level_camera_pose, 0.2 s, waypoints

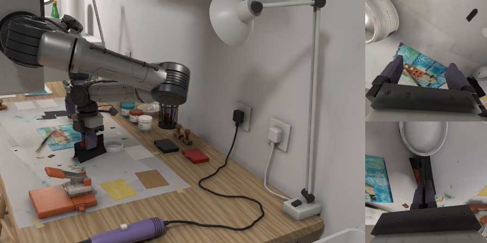R -275 545 1205, 7 100 -5, 81 -9 -59, 2. L -362 520 1430, 0 100 0, 82 0 -58, 94. Base. Camera 587, 2 35 94, 100 -7 0
R431636551507600495581491441002 L409630607500600500582500442094 B500500500

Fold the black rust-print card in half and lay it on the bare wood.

R433633550507600495581491441000
